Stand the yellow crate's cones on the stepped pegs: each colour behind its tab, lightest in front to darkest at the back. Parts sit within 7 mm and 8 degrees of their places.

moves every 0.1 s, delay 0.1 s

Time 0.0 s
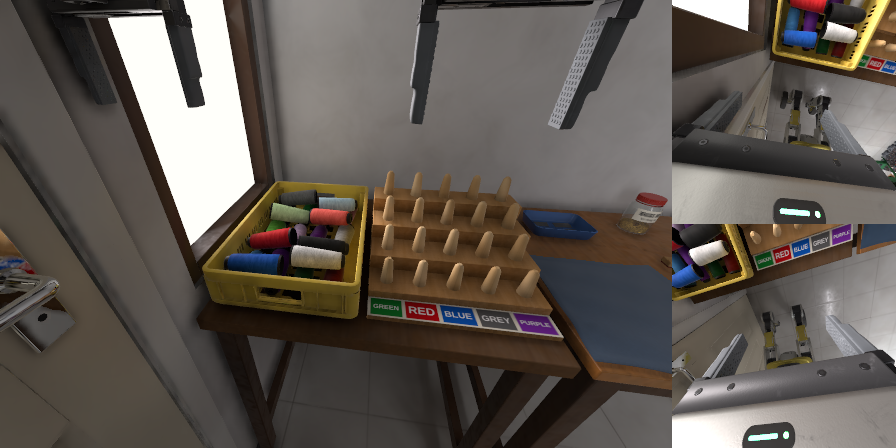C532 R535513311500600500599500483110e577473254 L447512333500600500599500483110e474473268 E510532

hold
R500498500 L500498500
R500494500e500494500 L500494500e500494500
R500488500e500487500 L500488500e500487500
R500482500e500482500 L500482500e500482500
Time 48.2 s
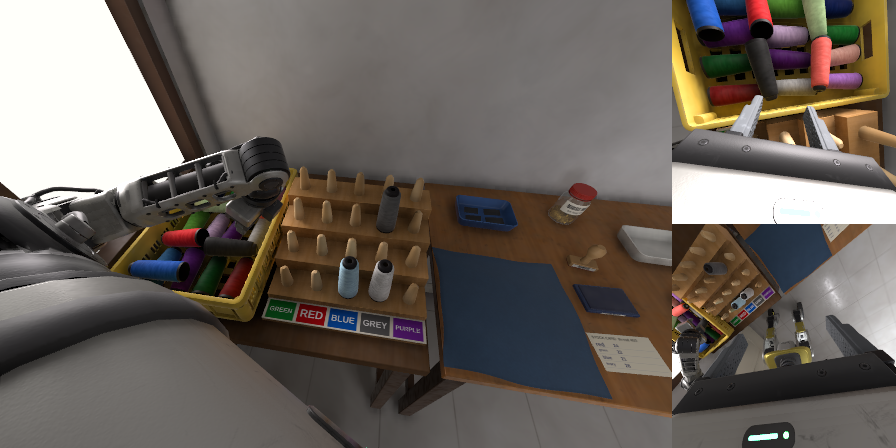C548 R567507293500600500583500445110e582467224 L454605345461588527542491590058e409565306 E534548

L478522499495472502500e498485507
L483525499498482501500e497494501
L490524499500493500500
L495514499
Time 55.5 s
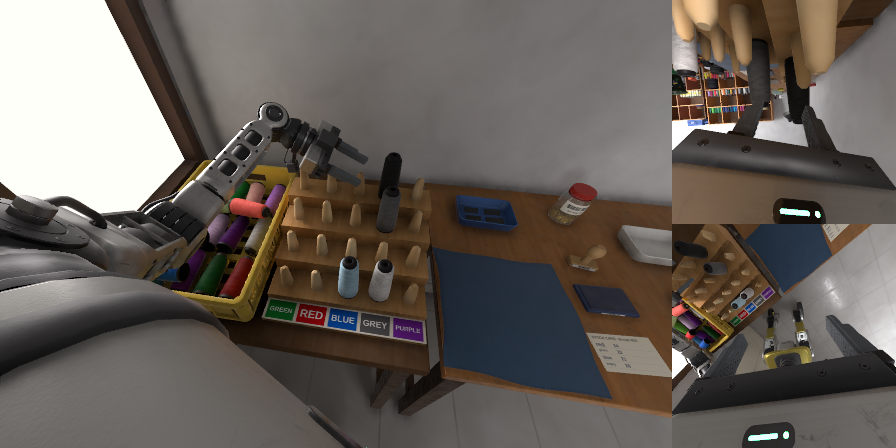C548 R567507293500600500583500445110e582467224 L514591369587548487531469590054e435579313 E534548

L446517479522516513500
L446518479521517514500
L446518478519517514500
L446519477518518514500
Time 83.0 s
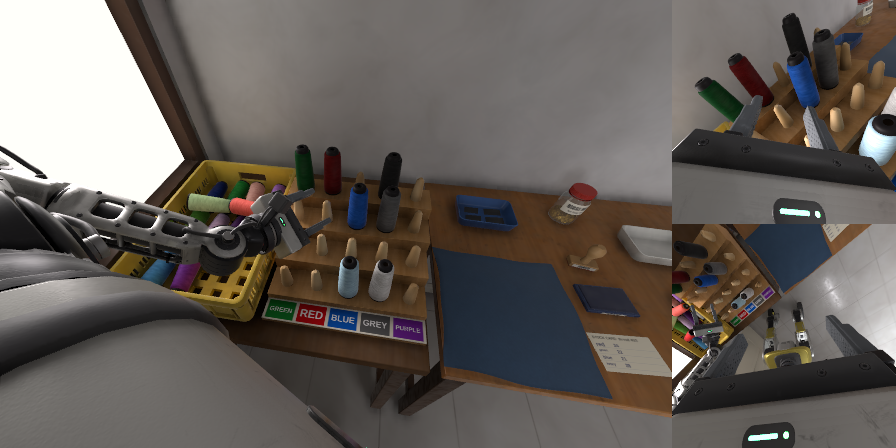C548 R567506293500600500583500445110e582467224 L492596347561531573544563436062e397544303 E534548

L472504495513515535504
L472505495512517534500
L471505495512519532504
L470505496511520532500
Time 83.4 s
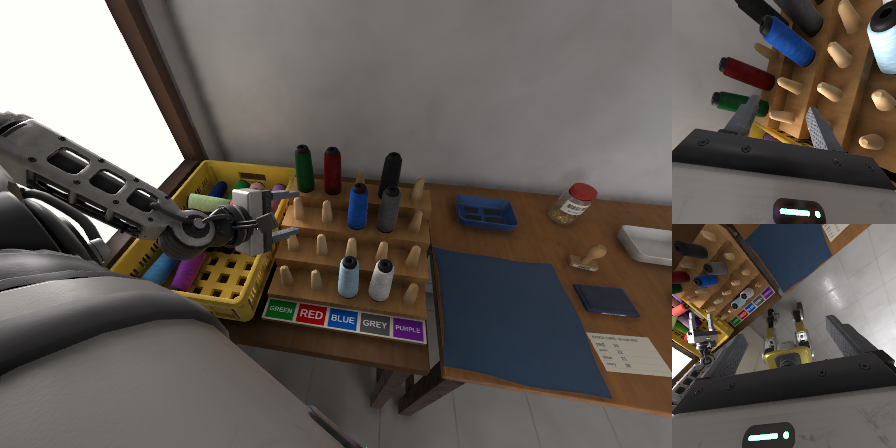C548 R567506293500600500583500445110e582467224 L479598345557549566489584447070e400519308 E534548

L470506497511521531504
L469506497510523530500
L468506497509524529505
L468507498509526528500e526472505
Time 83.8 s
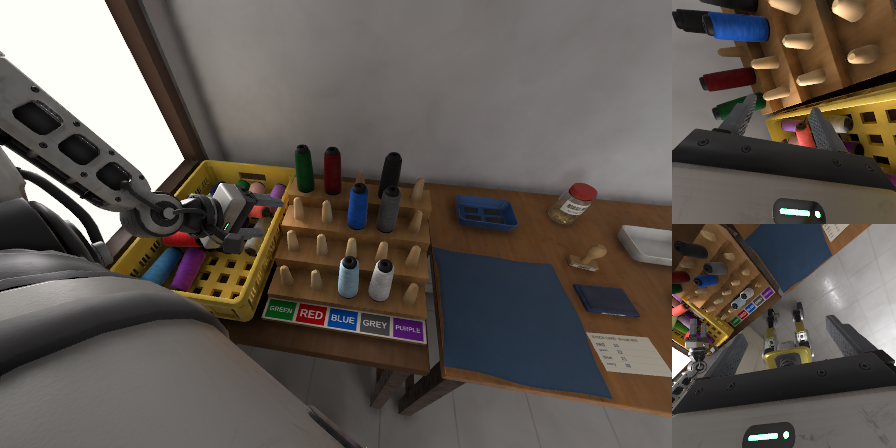C548 R567506293500600500583500445110e582467224 L466601343551565556437573474079e410500310 E534548

L468507499508527527503
L468507500507528526500
L468507500506529525500
L468507501505531524500e518491505
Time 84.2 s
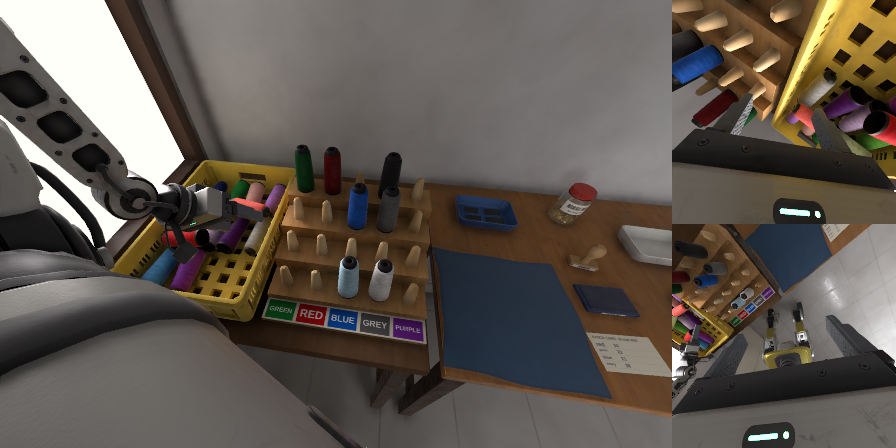C548 R567507293500600500583500445110e582467224 L451604342543578544410541515082e420490312 E534548

L468507502504532522500e512495504
L469508502504533521500e505498502
L469507503503533520500e511500507
L469507504501534519500e521503514
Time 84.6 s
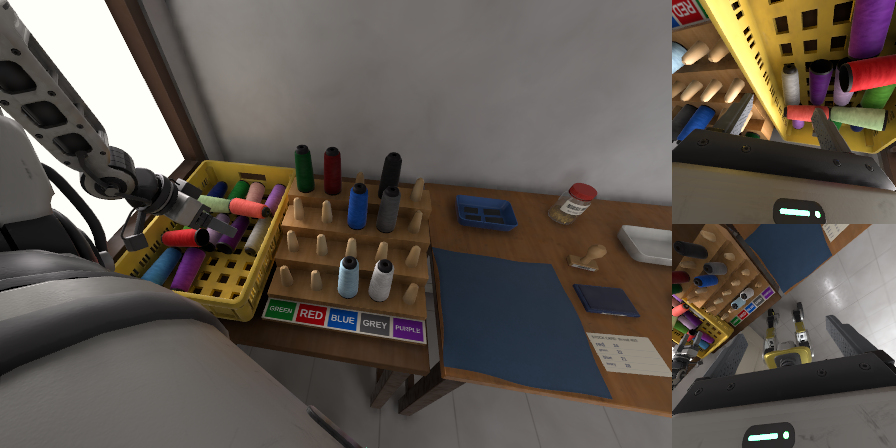C548 R567507293500600500583500445110e582467224 L437607343533589531421509560082e425487313 E534548

L469507505500536517500e524507517
L468508506499536515500e516511515
L466509507498536515500e511514514
L463509510496536513500e511519516
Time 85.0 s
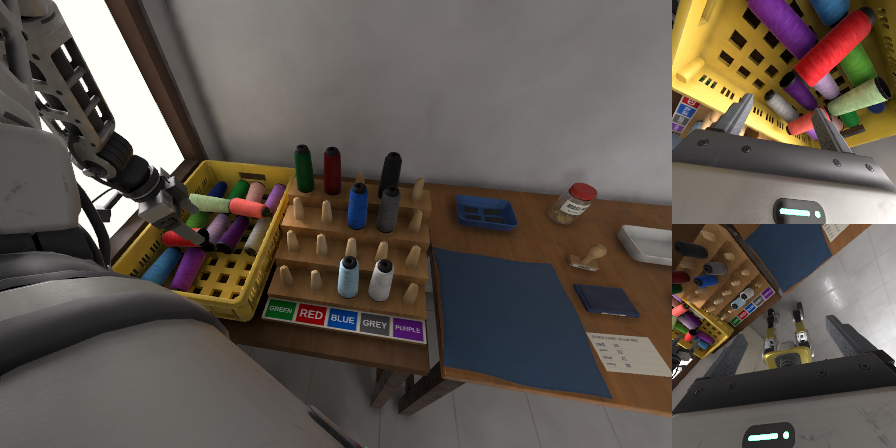C548 R567507293500600500583500445110e582467224 L423610346522596515464494593082e433490320 E534548

L460510514495534511500
L457512518495527508500
L456512521496519506500
L466511518498509503500
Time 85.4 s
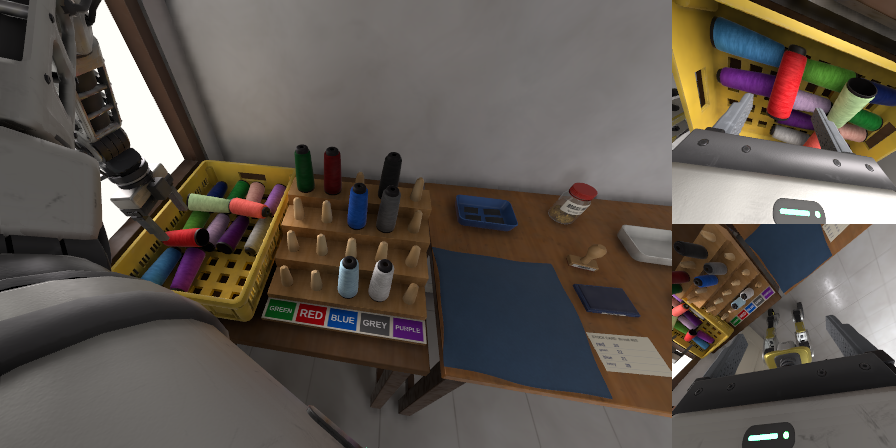C548 R567506293500600500583500445110e582467224 L405615352511599500510499599082e435501327 E534548

L479509514500502501500
L490504508
L497501503
hold
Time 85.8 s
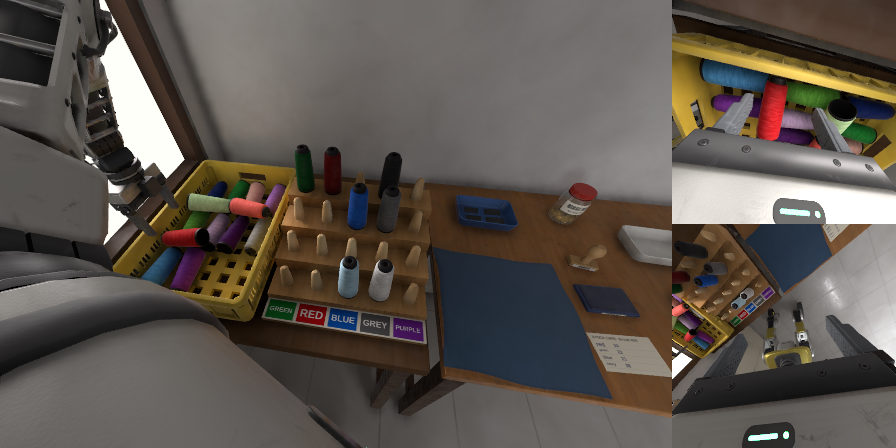C548 R567506293500600500583500445110e582467224 L397618357509600498515500599082e432511329 E534548

hold
L501509493500500500474
L503519487500499499500
L504526489
L505527495
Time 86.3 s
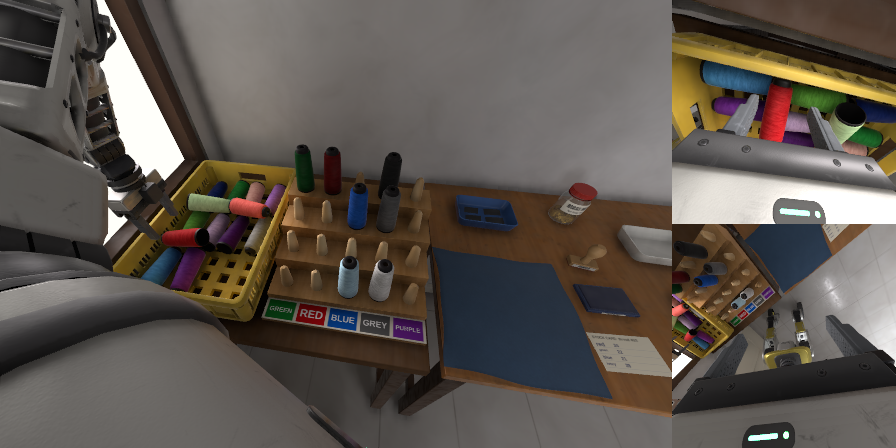C548 R567506293500600500583500445110e582467224 L397622354509600499514500599057e430512329 E534548

L505522499e491513499
L504515500e488507496
L502508500e491503496
hold
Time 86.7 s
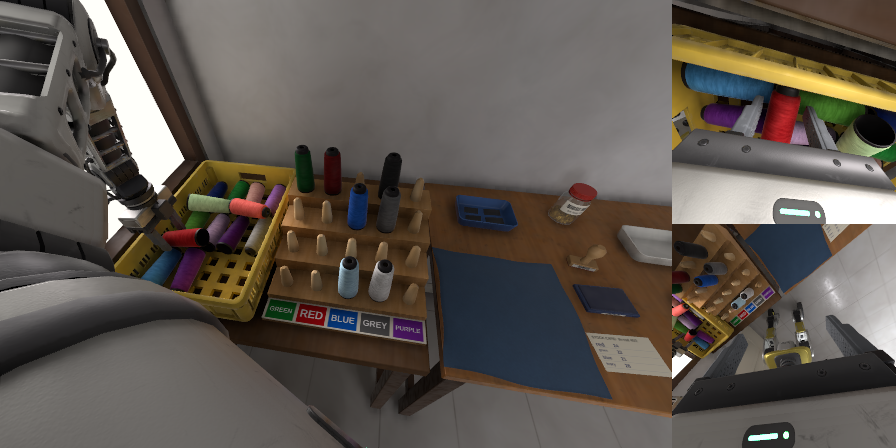C548 R567507293500600500583500445110e582467224 L399632353510600499514500599056e426518328 E534548

hold
L500499500500500500475
hold
L500500500
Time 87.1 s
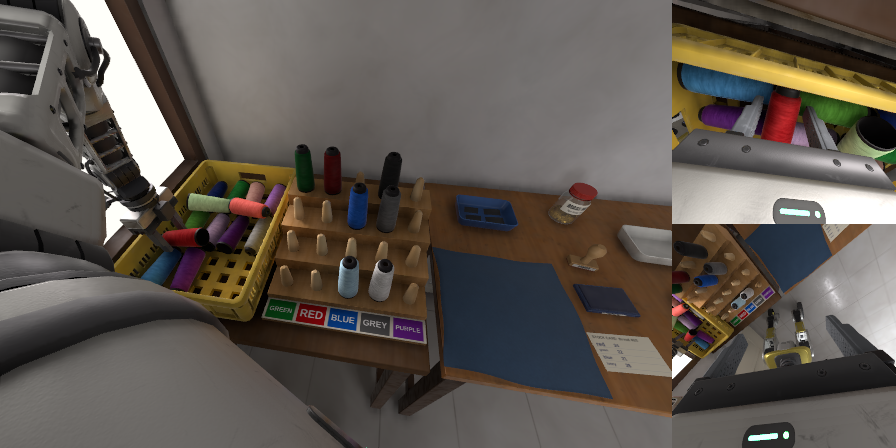C548 R567506293500600500583500445110e582467224 L399632353510600499514500599055e425518328 E534548

hold
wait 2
L500491500500499500500
L502481501500497500500
L510471504501487498500
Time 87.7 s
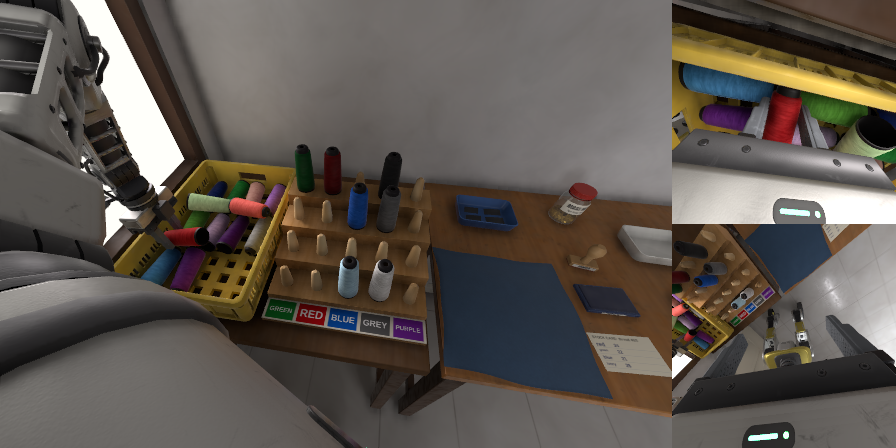C548 R567506293500600500583500445110e582467224 L399631353510600499513500599040e426517328 E534548

L516465506502477496500
L521467509503470493500
L525472510503466491500
L527477510501464489500
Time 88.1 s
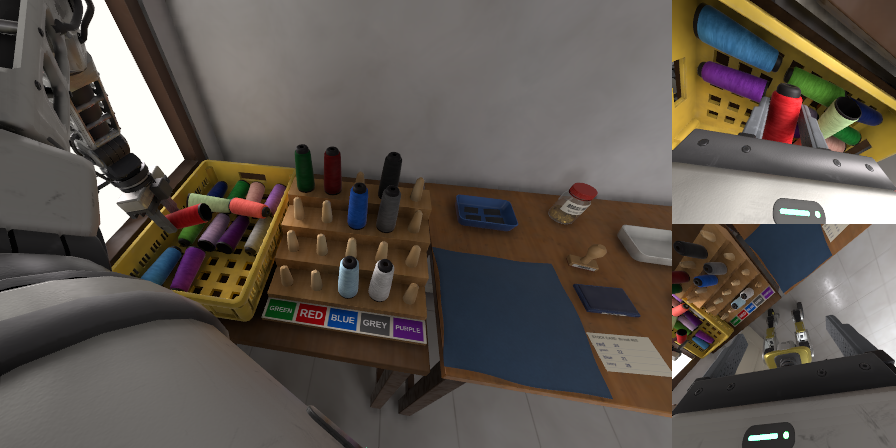C548 R567506293500600500583500445110e582467224 L405617356515599506482497598040e430504326 E534548

L527479510501464488500
L527481510500465487500e498481490
L528482510499466486500e494482488
L529483509499466484500
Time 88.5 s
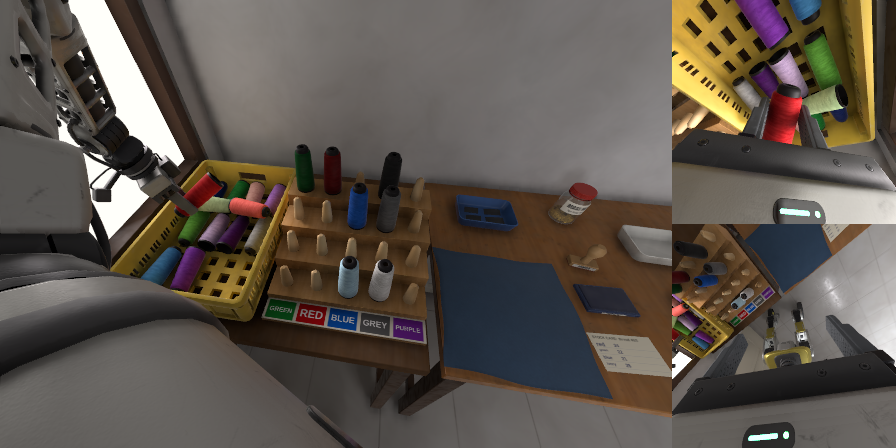C548 R567507293500600500583500445110e582467224 L417608360525595519433503575040e433495323 E534548

L530483509499467483500
L531483509498468481500e491487487
L531483509497468480500e486489485
L532484508496469479500e488492487
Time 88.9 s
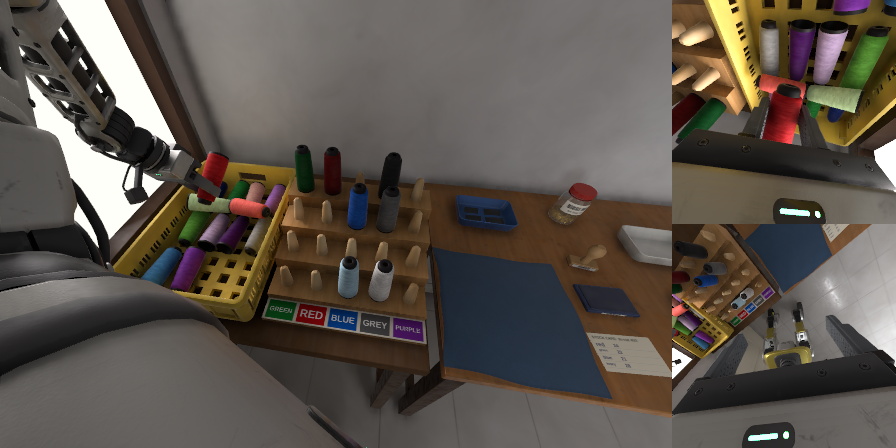C548 R567507293500600500583500445110e582467224 L431600365536587533409526533040e430489318 E534548

L533485507495471478500e490494490
L533485507494472477500
L533485506494473476500
L533486505493474475500
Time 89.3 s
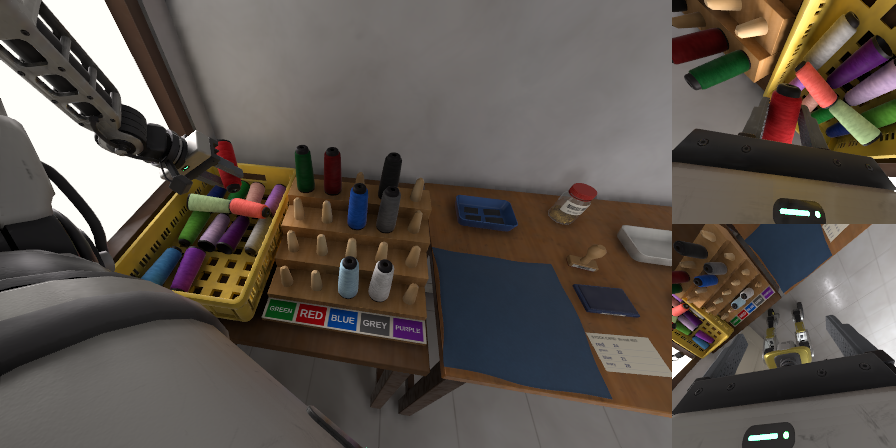C548 R567507293500600500583500445110e582467224 L445593368546576546418556488040e425486313 E534548

L532486504492475474500
L532487503492476472500e483509494
L531488502491477471500e485512497
L530488502490479471500e485514499
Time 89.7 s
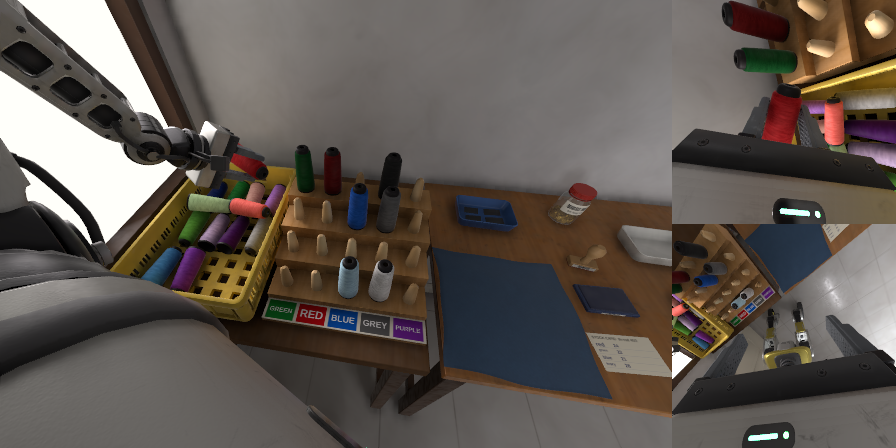C548 R567507293500600500583500445110e582467224 L460587370554562557458578455040e418488309 E534548

L530488501490481470500e484518500
L528490500489482469500e483523501
L527491499489483469500
L526491498489485468500
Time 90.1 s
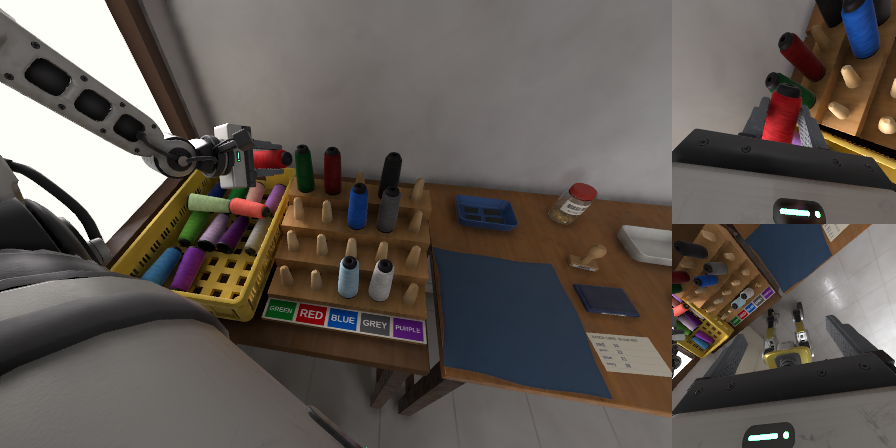C548 R567507293500600500583500445110e582467224 L473582370560545566512576437040e411496309 E534548

L525492496489487467500e479541499
L525492495490489465500e481548499
L525493494491491465500
L524494493493493466500
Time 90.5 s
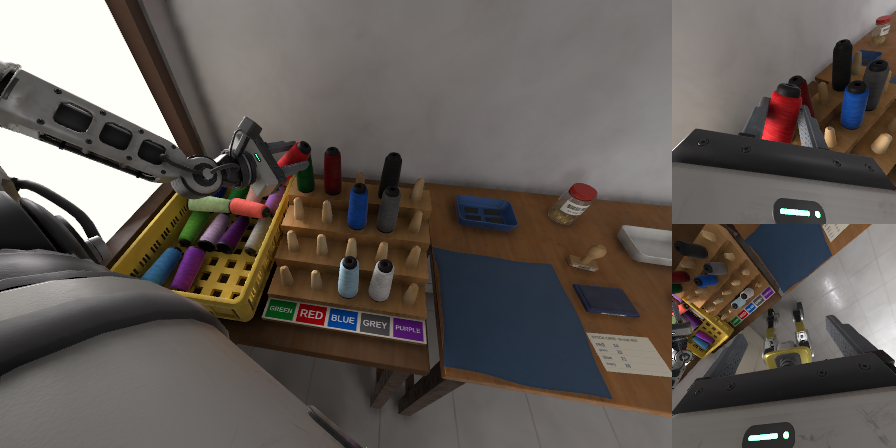C548 R567507293500600500583500445110e582467224 L484579369563525573558547434040e402514309 E534548

L523494491495495468500
L520497490498498472500
L518499490502499478500e503566480
L513504490504499486500
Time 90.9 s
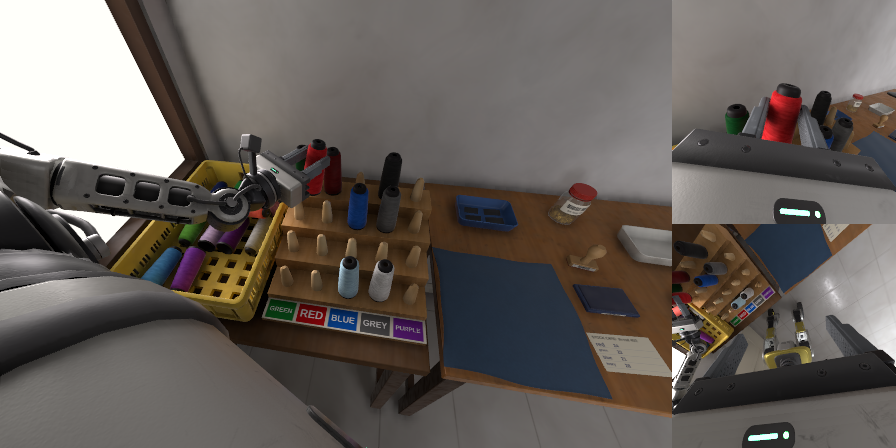C548 R567507293500600500583500445110e582467224 L494577366563500577577508437040e398545303 E534548

L508508492505500492500
L504505495
hold
hold
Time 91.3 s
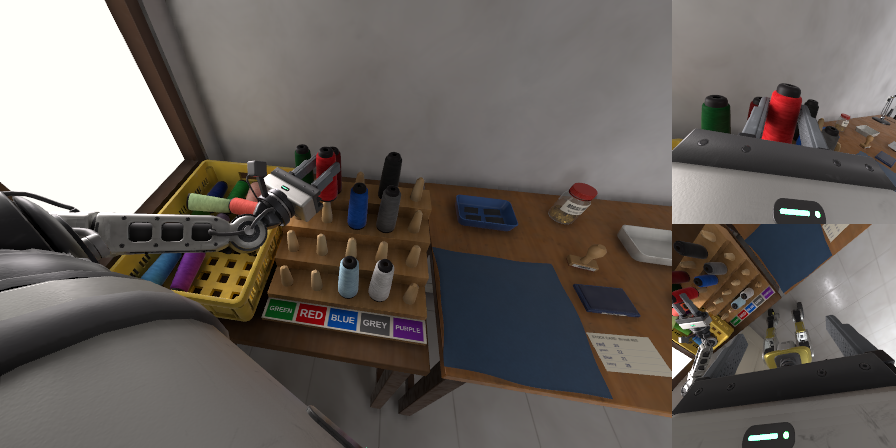C548 R567506293500600500583500445110e582467224 L498578362562485577578500437040e400561297 E534548

hold
L500511500
L500522500
L500527500499499500500
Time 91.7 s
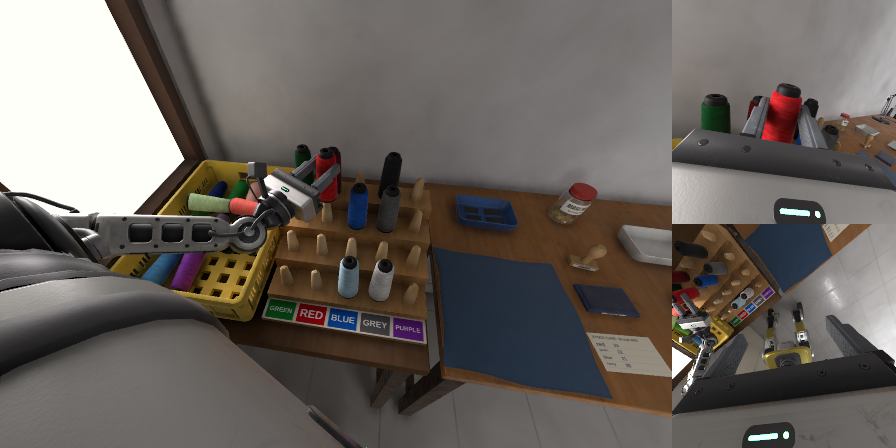C548 R567506293500600500583500445110e582467224 L498580362562486577578500437040e400562297 E534548

L500529499
L500527499
L500523500
L500517500
